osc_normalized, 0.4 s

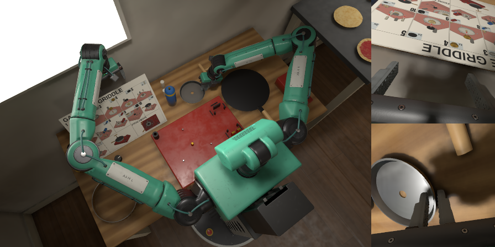R 541 -185 17, 11 33 -94, -29 -89 -35, 15. L 684 221 290, 0 0 -100, 0 100 0, 110. Base. Camera 2 251 1280, 32 -18 -93, -57 -82 -4

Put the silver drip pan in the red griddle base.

[-0.004, 0.001, -0.003, 0.000, 0.000, 0.000, 1.00, -0.002, 0.001, 0.001, 0.000, 0.000, 0.000, -1.00, 0.000, 0.000, 0.000]
